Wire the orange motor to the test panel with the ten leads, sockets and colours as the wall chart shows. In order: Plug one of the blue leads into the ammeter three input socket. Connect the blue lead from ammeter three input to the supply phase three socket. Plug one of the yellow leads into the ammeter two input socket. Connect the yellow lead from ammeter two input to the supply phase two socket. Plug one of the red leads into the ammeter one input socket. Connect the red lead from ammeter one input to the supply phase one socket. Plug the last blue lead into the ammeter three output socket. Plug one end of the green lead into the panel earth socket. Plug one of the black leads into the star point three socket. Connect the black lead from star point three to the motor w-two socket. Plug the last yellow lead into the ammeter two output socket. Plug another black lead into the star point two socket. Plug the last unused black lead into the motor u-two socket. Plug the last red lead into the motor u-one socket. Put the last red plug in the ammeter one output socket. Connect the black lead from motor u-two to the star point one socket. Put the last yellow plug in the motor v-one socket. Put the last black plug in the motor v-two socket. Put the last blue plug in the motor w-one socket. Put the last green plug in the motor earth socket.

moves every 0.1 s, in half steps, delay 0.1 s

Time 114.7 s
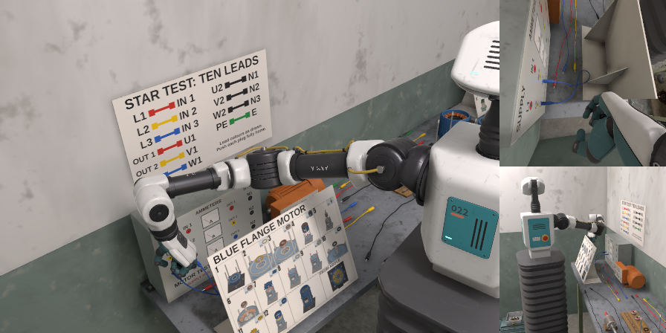C532 R430701461450586502586550503011t517528606i518566608m506543574r490540566l479539559e497654496

R497460465481534502500
R497460465481534502500
R499458465483536503500
R502456462484536501500
R504456462482534500500
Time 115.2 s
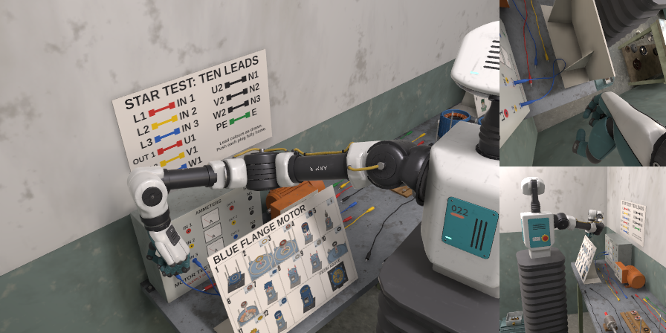C532 R428691452449586505581549468011t517528606i518566608m506543574r490540566l479539559e495654493

R506454460482534500500
R510454463484534499500
R510462469486528499500
R507472477490520500500
R504484489
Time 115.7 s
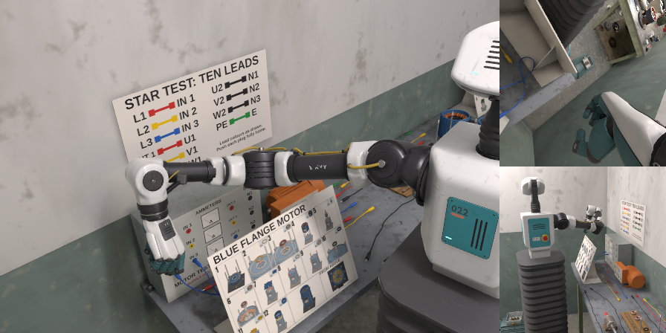C532 R430681443452587507568542440011t517528606i518566608m506543574r490540566l479539559e493652492

R503492495498504500500
hold
hold
hold
B498500499
B492499496
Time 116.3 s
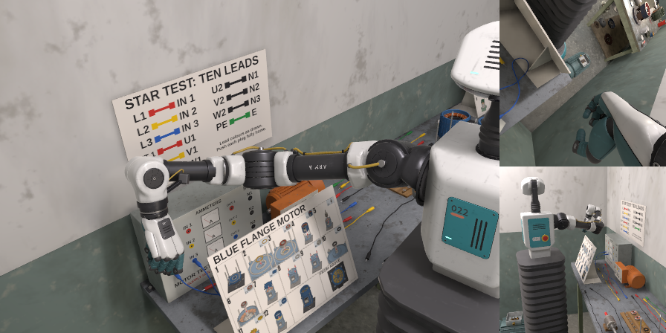C532 R430680442452588507566541437011t517528606i518566608m506543574r490540566l479539559e493652492

B484499491
B474498485
B466497480
B458497476
B451497472
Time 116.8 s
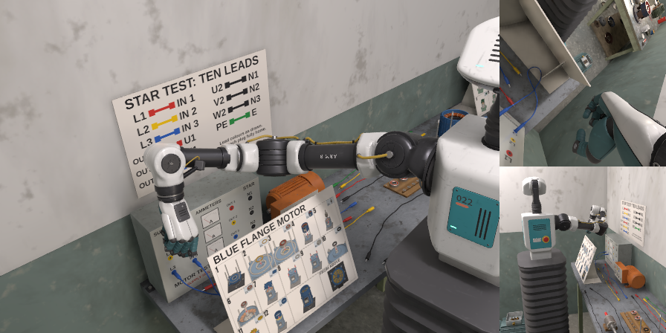C532 R439680460453588510563541434011t517528606i518566608m506543574r490540566l479539559e503651505

B445496469
B440496466
B435496463
B433496462
B431496461
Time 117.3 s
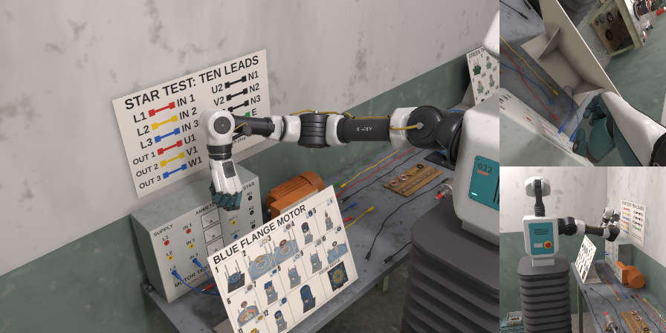C532 R466680504454588515554541427011t517528606i518566608m506543574r490540566l479539559e533652538

B429497459
B430497460
B431496461
B433496462
B437496464
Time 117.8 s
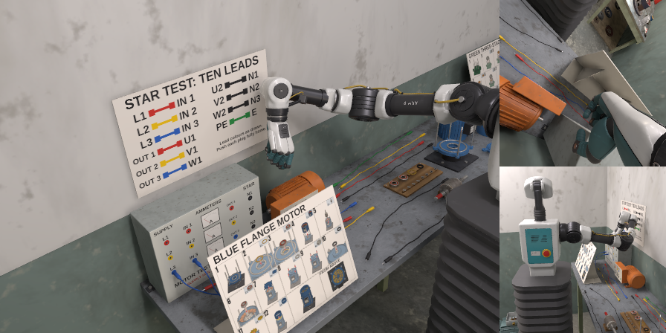C532 R505680550457588522543541419011t517528606i518566608m506543574r490540566l479539559e576652574

B442496467
B448497470
B454497473
B462498478
B470498483
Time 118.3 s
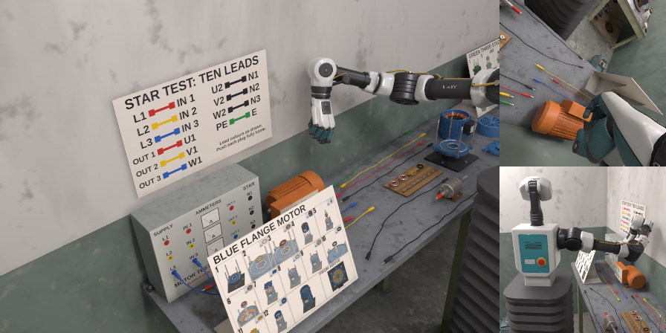C532 R539680582460587527533541415011t517528606i518566608m506543574r490540566l479539559e614652598

B478498488
B487499493
hold
hold
R500508492501500496500 B500500500
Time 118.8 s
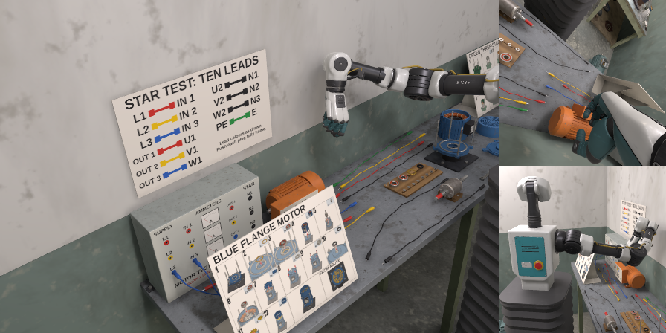C532 R549680590461588528530541414011t517528606i518566608m506543574r490540566l479539559e627653605

R508520489499500494500
R522540484498502487500
R529558477498504481500
R532576472497504475500
R535588468493504472500
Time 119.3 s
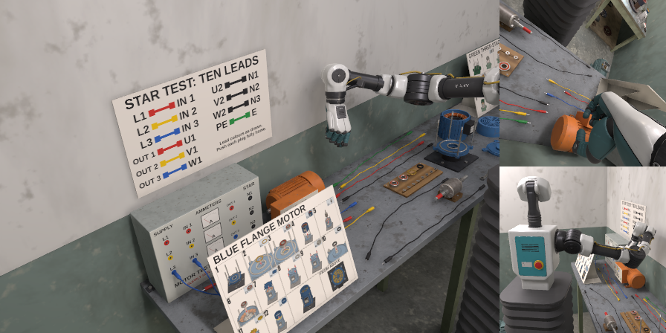C532 R553691586471592527533537413011t517528606i518566608m506543574r490540566l479539559e627656604

R535594468490506469500
R535592470490508471500
R537592471490510471500
R539592471489512473500
R539590471489512475500
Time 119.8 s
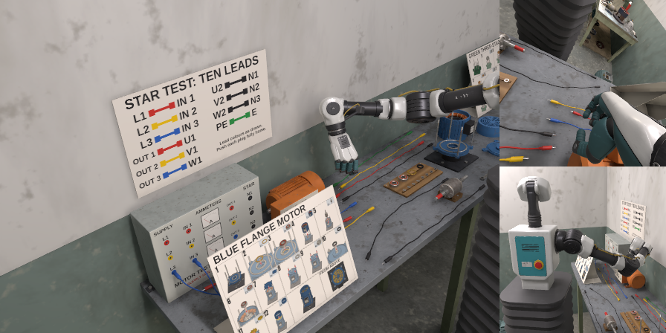C532 R563716578498598520535520408011t517528606i518566608m506543574r490540566l479539559e627670597

R541592472491512476500
R538588473491510474500
R536582475491508474500
R527570479492504478500
R520556484495500483500
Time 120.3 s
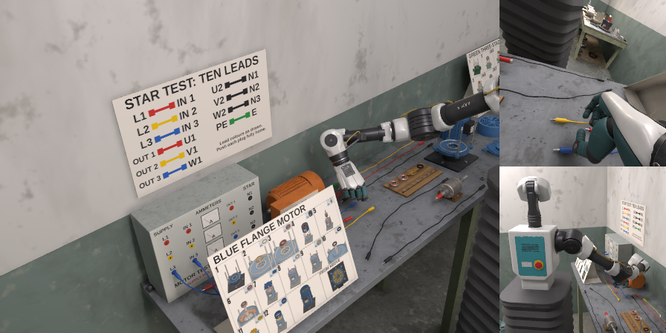C532 R573740571522597510529504404011t517528606i518566608m506543574r490540566l479539559e628681588

R512538490
R507524495499498496500
hold
R502500498
hold
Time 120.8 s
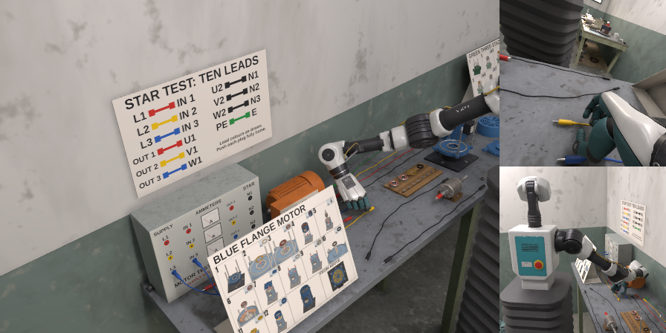C532 R575748570529595508530499405011t517528606i518566608m506543574r490540566l479539559e624684581

hold
hold
R516498503
R531502508502502502500
R541510510
R539518510
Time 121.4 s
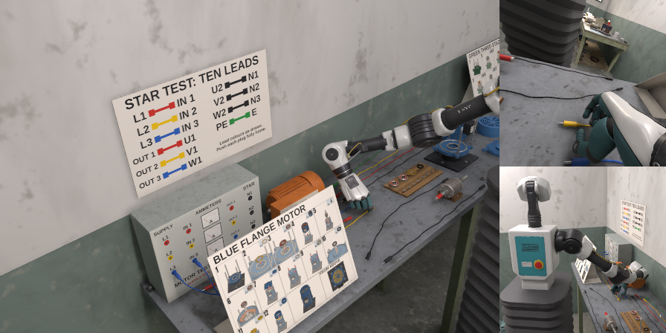C532 R579749571528596509529501404011t517528606i518566608m506543574r490540566l479539559e628685584

R525524505
R510522502
R500516498
R499510496
hold
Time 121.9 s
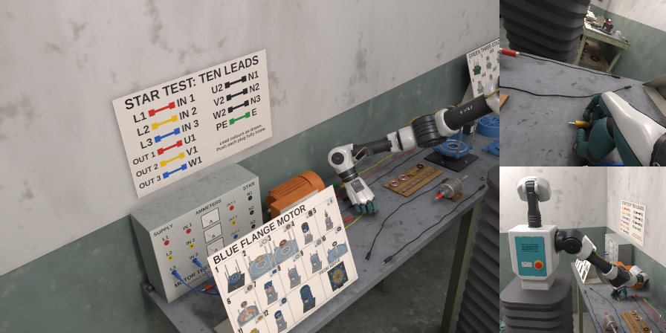C532 R583754572528596509529500404011t517528606i518566608m506543574r490540566l479539559e632686586

R502498498
Rt500505500i500495500
hold
hold
Rt500501500i500499500
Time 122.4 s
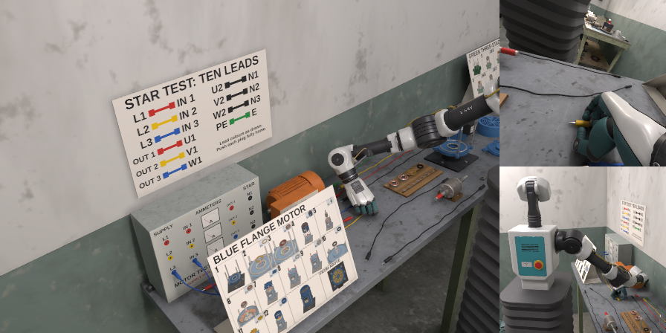C532 R583755572528596509529501404006t517532606i518562608m506543574r490540566l479539559e632687585

Rt501504498i501494497m500500499r500500499l500501499
Rt501508496i502490495m500500497r500500497l500500497
Rl501500497
Rt500507497i501493497m500500497r500500497l501500497
Rt500508497i501491497m500500497r500500497l501501497
Ri502490496m500500497
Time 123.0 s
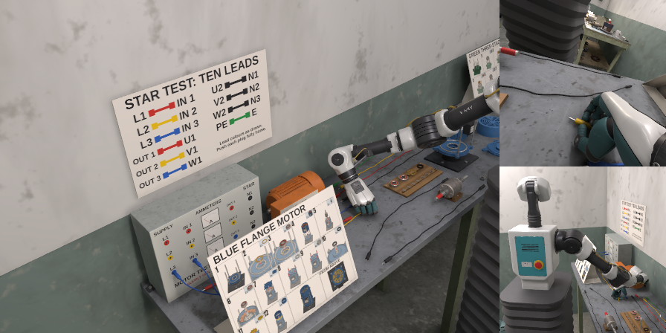C532 R583755572528596509529501404000t518536604i519557606m506543571r490540563l479539556e632687585

Rt500509496i502489495m500500497r500500497l500500498
Rt501511495i503488493m500500497r500500497l500500498
Rt501512494i503487492m500500497l500500498
Rt501513493i503486491m500500497r499501498l500501498
Rt502515491i504484489
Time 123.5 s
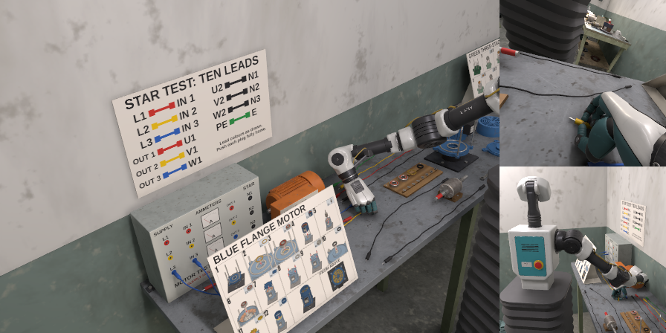C532 R583755572528596509529501404000t518537605i518557608m507543566r491540558l479540553e632686585

R502494498t501518489i504482487m500501498
R500488498r500501499l500501499
R500476498502500502500t502518489i505481486m500501499
R500464498503498505500m500501499r500501499
R502454498505492507500
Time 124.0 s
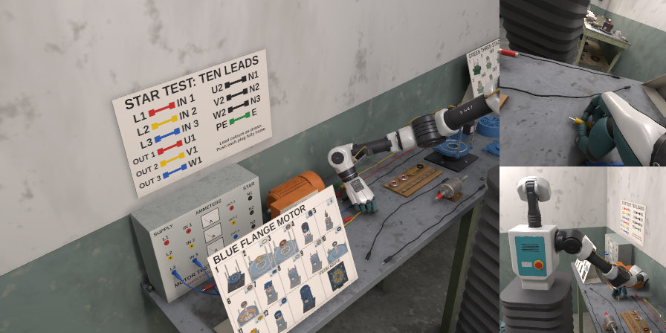C532 R583753572527596509529501404000t518537605i519557608m507544563r490541557l478541551e632686586

R500448500508482512500
R502446498513474515500r500502499
R503448496517472518500
R503450495516472520500
R503450496516472520500
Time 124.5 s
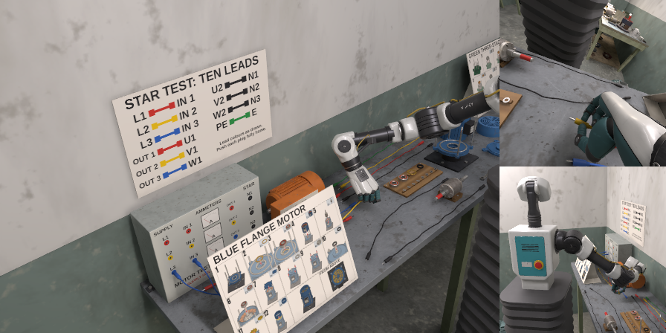C532 R582741573513597522544514411000t518537605i518557608m507545563r490543556l478541551e636682593

R503450496519472518500
R501448494518472520500
R501450494518472520500
R501448494518472520500
R501448494520474520500
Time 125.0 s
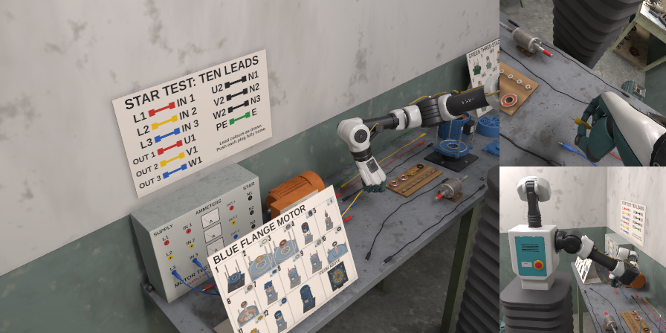C532 R581728573488592537560537429000t519537606i519556607m507545563r490543556l478541551e639675600

R501448494520474520500
R500448492520476522500
R500448492520476522500
R498448491520476522500
R496446489519476524500
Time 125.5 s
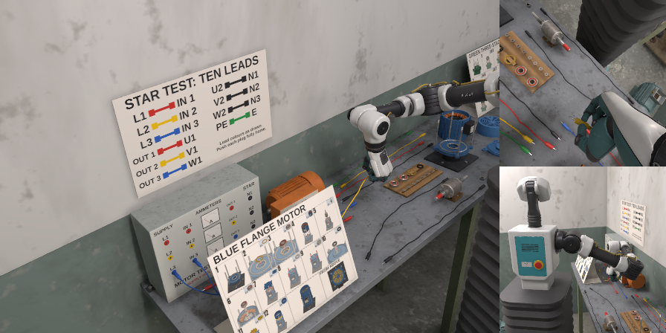C532 R580715572461579547564560452000t519537606i519556608m507545563r490543556l478541551e639667606

R497444487519478524500
R495442487519478526500
R493442486517478528500
R491442484516478530500
R490438482516480530500
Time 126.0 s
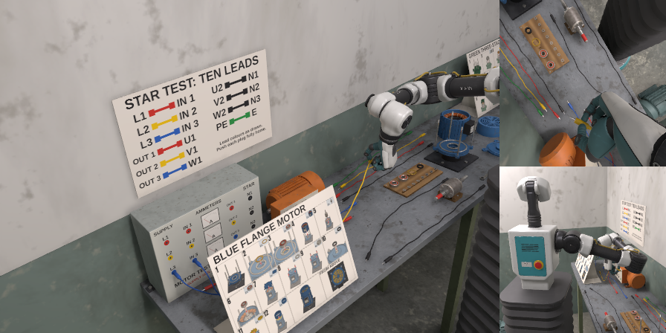C532 R578700569435558548555581477000t518537606i519556608m507545563r490543556l478541551e638657609

R486432481516480530500
R482426480514480529500
R478416479514478529500
R474406478515476528500t501518489i504481486
R474398478514474523500
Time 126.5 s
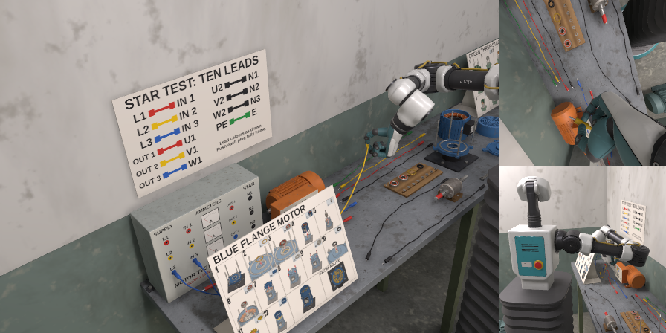C532 R573681565414531540533594498000t518537606i519556608m507545563r490543556l478541551e636649611

R472394476512474521500
R473394474513472517500
R473396472515470515500
R477400473517468516500
R481410474520468514500
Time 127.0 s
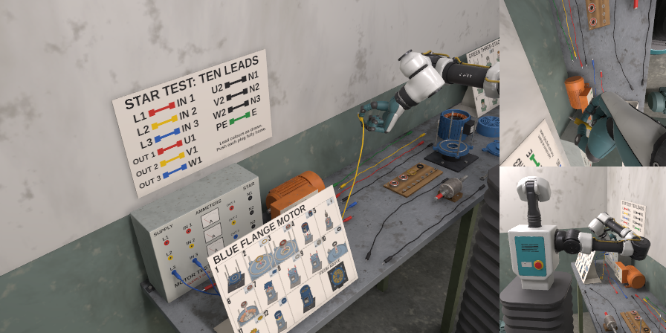C532 R565654559403512520515598515000t518537606i519556608m507545563r490543556l478541551e633642611

R485420474522470513500
R485426472524470511500
R487428475527470510500
R487430475525470509500
R489432475525470507500
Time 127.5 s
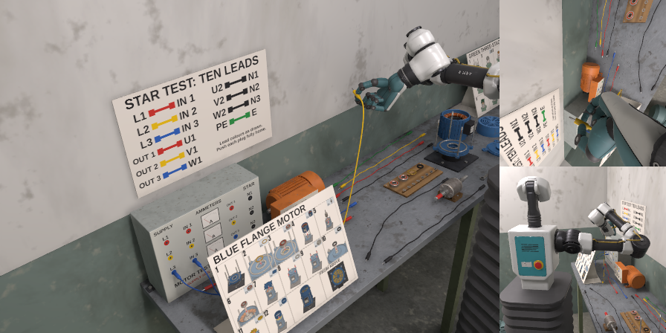C532 R561633553400501493499593536000t518537606i519556608m507545563r490543556l478541551e630640610

R488434477525470505500
R488434479524470503500i504480485
R488440479522470502500
R490446480518472504500
R491456484514478503500
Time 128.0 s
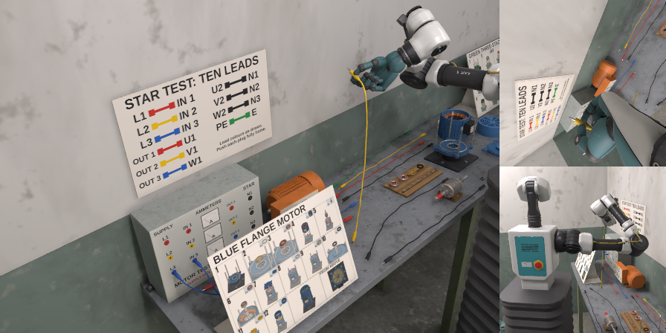C532 R558617548406502466483584552000t518537606i519555608m507545563r490543556l478541551e625641606

R495462487512482502500
R496470489508486502500
R498480489504492501500
R500488492502496500500
hold
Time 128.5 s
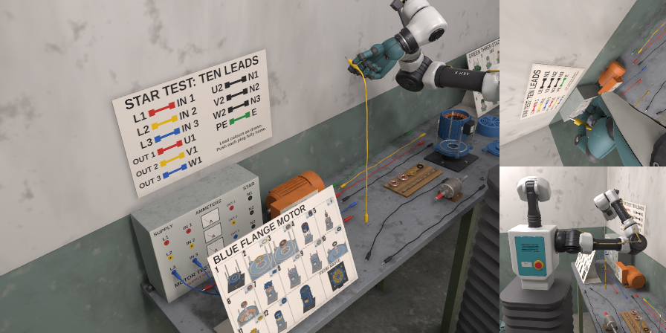C532 R557609545412505453474578556000t518537606i519555608m507545563r490543556l478541551e621641603

hold
hold
hold
R501496496
hold
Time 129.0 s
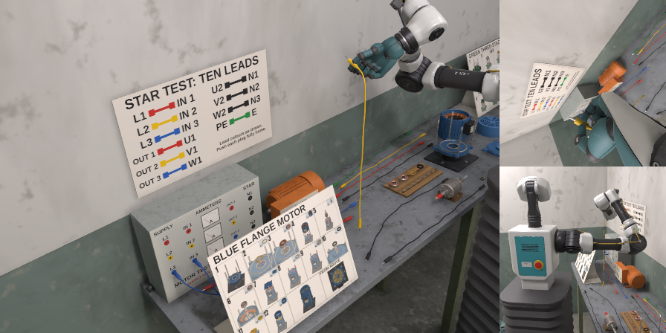C532 R557609545412505452474578556000t518537606i519555608m507545563r490543556l478541551e621641603

hold
hold
hold
R501494494
hold
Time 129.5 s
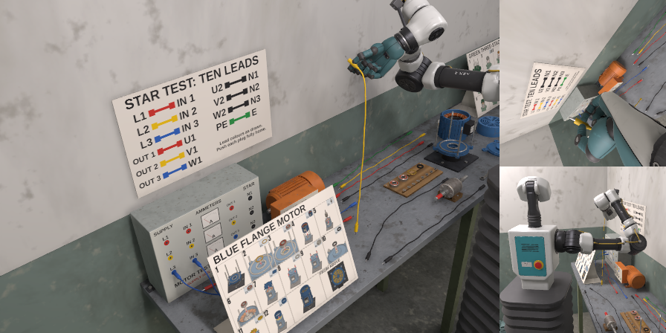C532 R557609545412505452474578556000t518537606i519555608m507545563r490543556l478541551e621641603

hold
hold
hold
hold
hold
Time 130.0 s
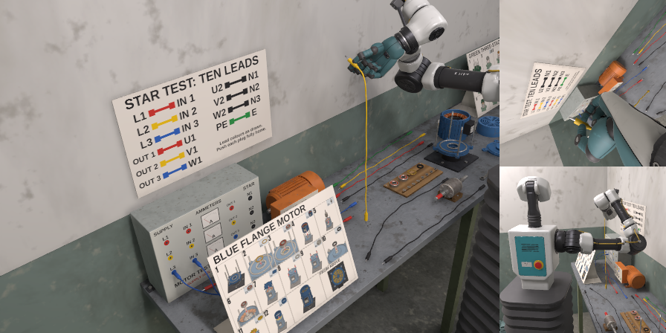C532 R557609545412505452474578556000t518537606i519555608m507545563r490543556l478541551e620642602

hold
hold
hold
hold
hold
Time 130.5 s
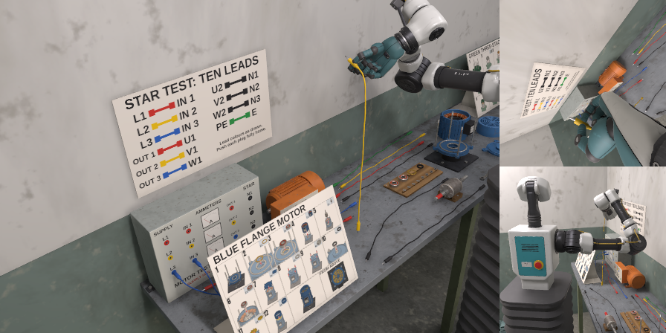C532 R557609545412505452474578556000t518537606i519555608m507545563r490543556l478541551e620642602

hold
hold
hold
Rt501518489i504480483
hold
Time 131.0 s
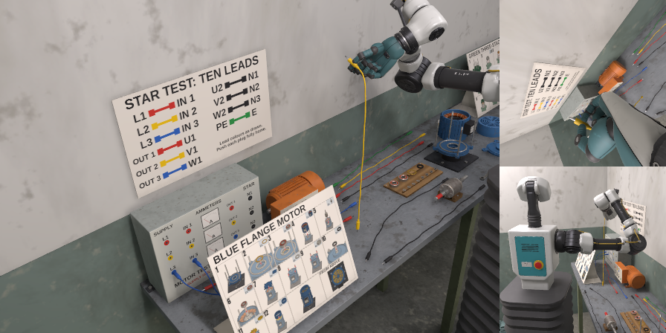C532 R557609545412505452474578556000t518537606i519555608m507545563r490543556l478541551e620642602

hold
hold
hold
hold
hold
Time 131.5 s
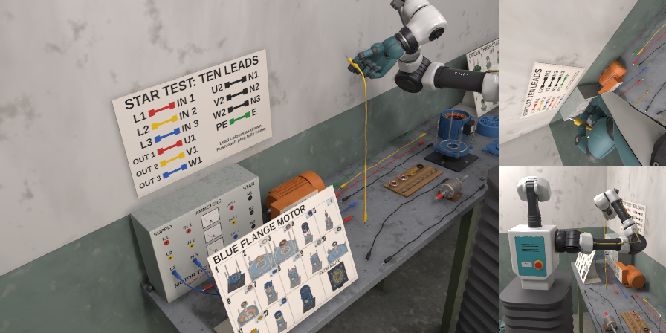C532 R557609545412505452474578556000t518537606i519555608m507545563r490543556l478541551e620642602

hold
hold
hold
hold
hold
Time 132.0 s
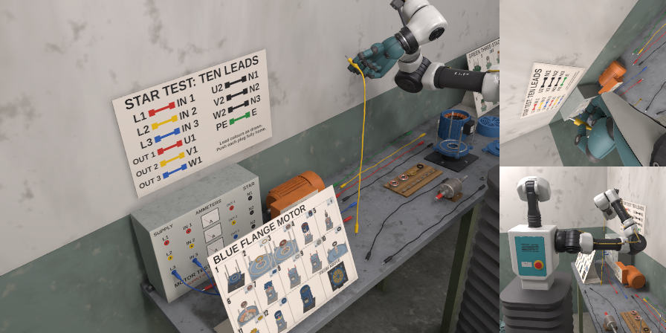C532 R557609545412505452474578556000t518537606i519555608m507545563r490543556l478541551e620642602

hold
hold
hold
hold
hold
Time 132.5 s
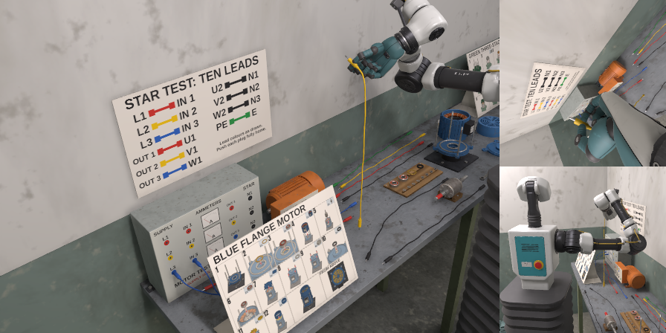C532 R557609545412505452474578556000t518537606i519555608m507545563r490543556l478541551e620642602

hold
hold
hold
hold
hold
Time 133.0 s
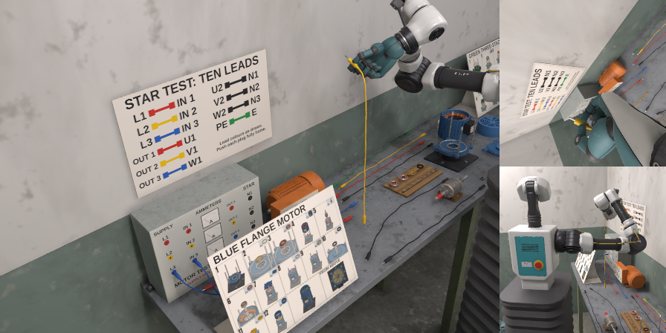C532 R557609545412505452474578556000t518537606i519555608m507545563r490543556l478541551e620642602

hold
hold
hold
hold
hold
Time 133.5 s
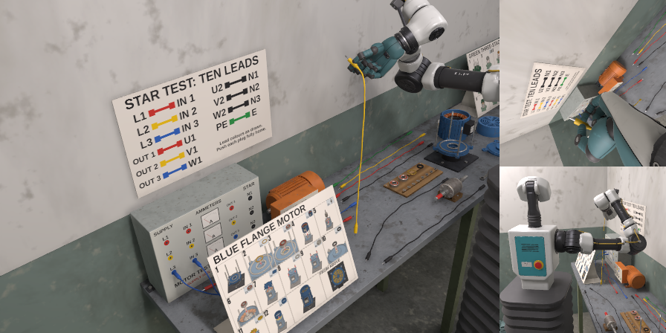C532 R557609545412505452474578556000t518537606i519555608m507545563r490543556l478541551e620642602

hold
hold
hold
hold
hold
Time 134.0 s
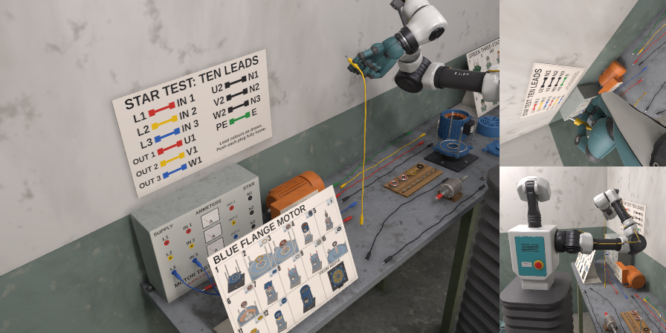C532 R557609545412505452474578556000t518537606i519555608m507545563r490543556l478541551e620642602

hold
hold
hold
Rt501518490i504480483
hold
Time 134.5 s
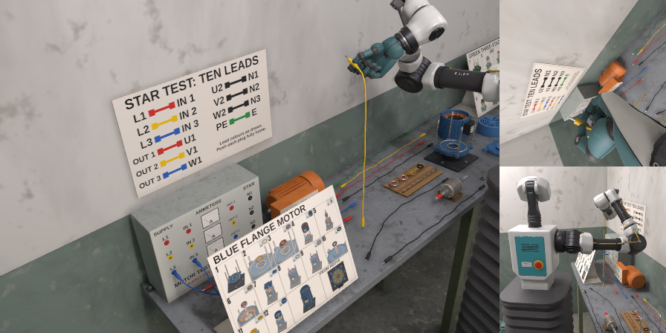C532 R557609545412505452474578556000t518537606i519555608m507545563r490543556l478541551e620642602

hold
hold
hold
hold
hold
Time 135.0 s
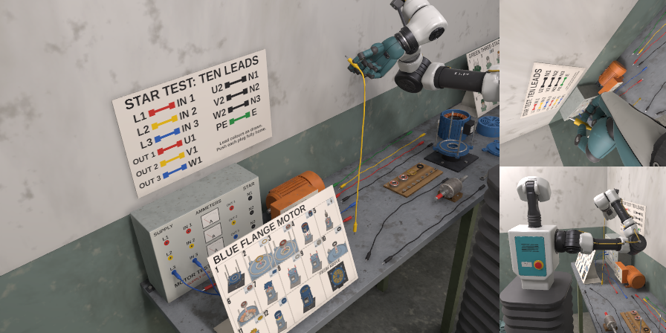C532 R557609545412505452474578556000t518537606i519555608m507545563r490543556l478541551e620642602

hold
hold
hold
hold
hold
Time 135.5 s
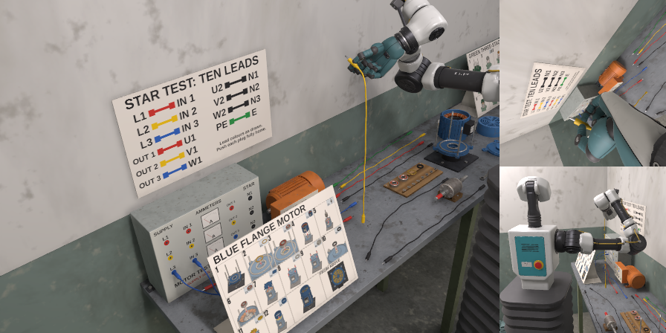C532 R557609545412505452474578556000t518537606i519555608m507545563r490543556l478541551e620642602

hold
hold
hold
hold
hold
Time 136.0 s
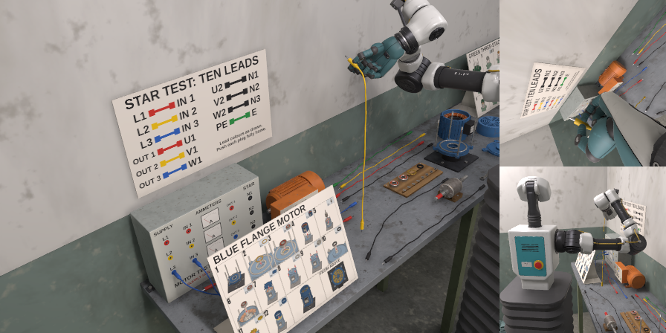C532 R557609545412505452474578556000t518537606i519555608m507545563r490543556l478541551e620642602

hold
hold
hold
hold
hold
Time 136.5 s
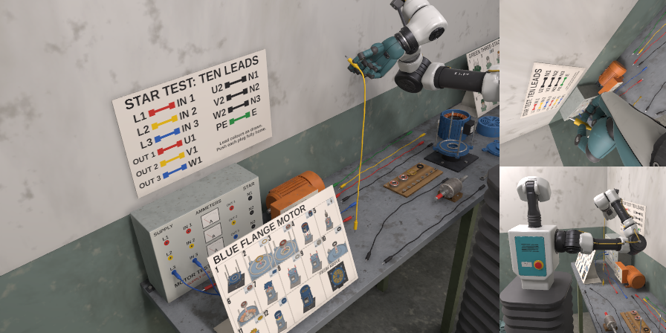C532 R557609545412505452474578556000t518537606i519555608m507545563r490543556l478541551e620642602

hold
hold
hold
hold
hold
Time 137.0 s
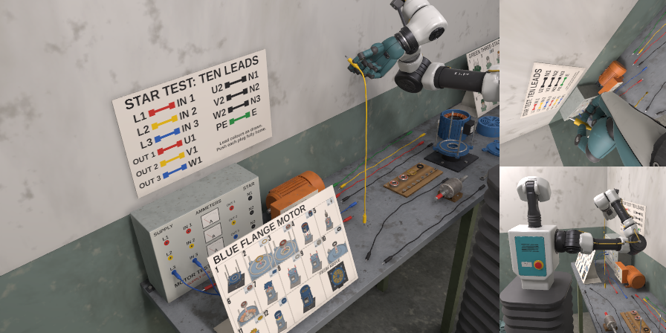C532 R557609545412505452474578556000t518537606i519555608m507545563r490543556l478541551e620642602

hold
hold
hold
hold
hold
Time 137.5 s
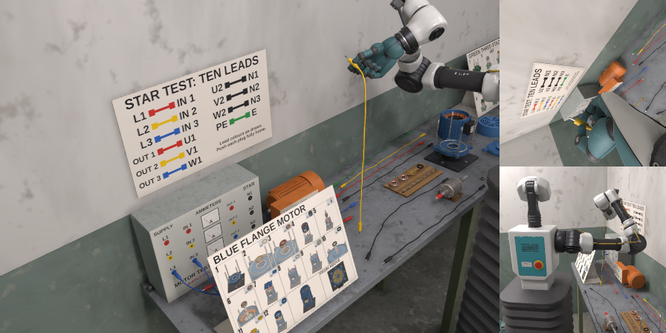C532 R557609545412505452474578556000t518537606i519555608m507545563r490543556l478541551e620642602

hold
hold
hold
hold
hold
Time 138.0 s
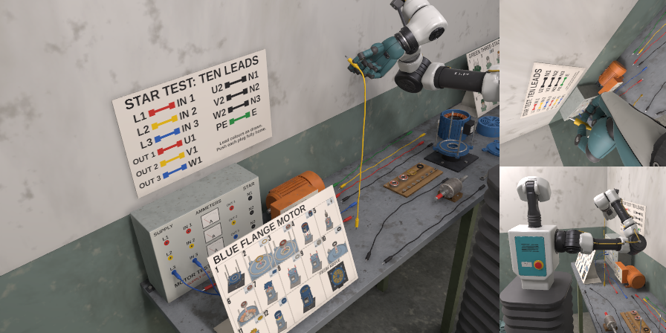C532 R557609545412505452474578556000t518537606i519555608m507545563r490543556l478541551e620642602

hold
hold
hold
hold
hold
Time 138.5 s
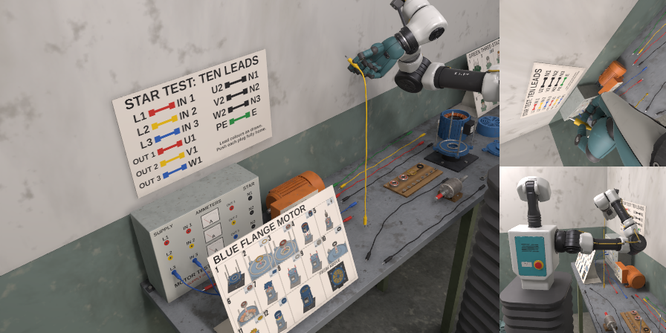C532 R557609545412505452474578556000t518537606i519555608m507545563r490543556l478541551e620642602

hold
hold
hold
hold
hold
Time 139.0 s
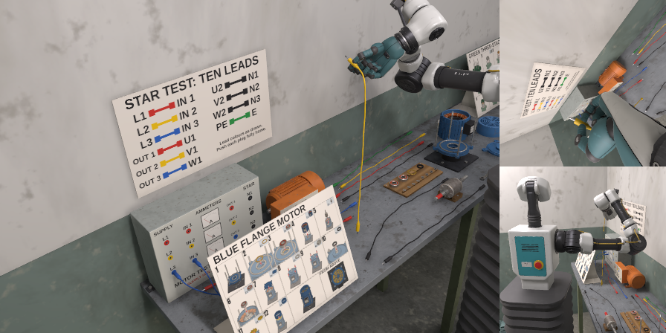C532 R557609545412505452474578556000t518537606i519555608m507545563r490543556l478541551e620642602

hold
R501498494
R500504492500500498500
R500510492501500496500
R500516490499500494500
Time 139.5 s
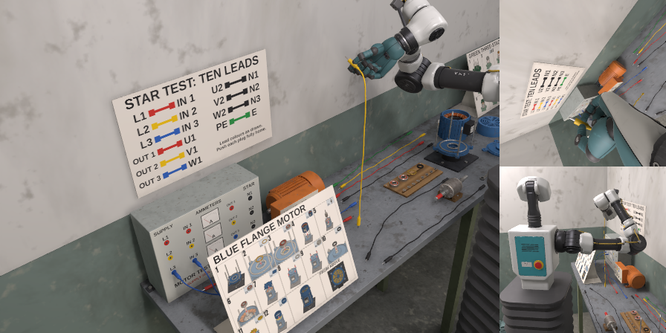C532 R557610544412505452474578556000t518537606i519555608m507545563r490543556l478541551e620642602

R498524489500500492500
R497532487498500489500
R493540484496500489500
R488546481497500487500t502517491i505480482
R478552479495500485500
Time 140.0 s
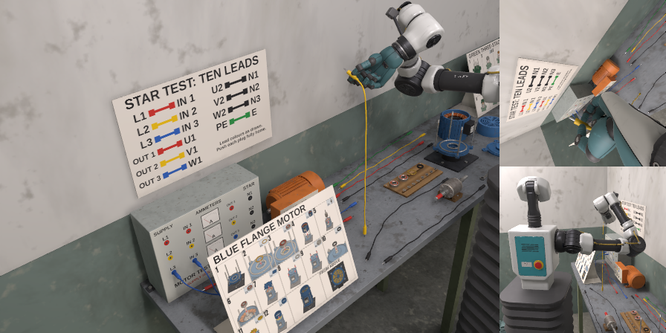C532 R556618542413511452480581555000t518537606i519555608m507545563r490543556l478541551e620645602

R468556477493502484500
R456562475493502486500
R449566471491500486500
R441570469489500485500
R439572469488502487500
